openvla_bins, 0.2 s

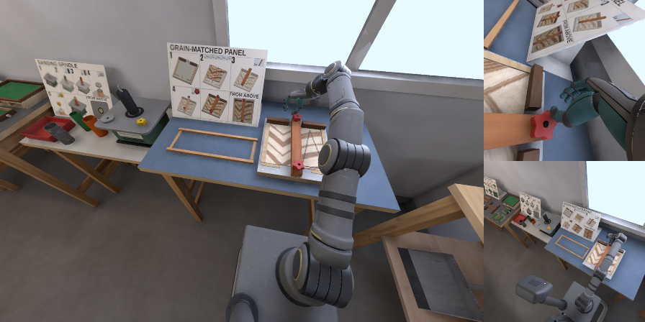R 220 -220 710, -1 59 80, -69 -58 42, 28, tips 23 28 101, 20 69 105, 5 69 105. Base. Camera 1371, 0 -59 -80

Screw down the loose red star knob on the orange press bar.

132 140 119 128 128 128 147 122 124 128 128 128 128 128 128 128 128 128 128
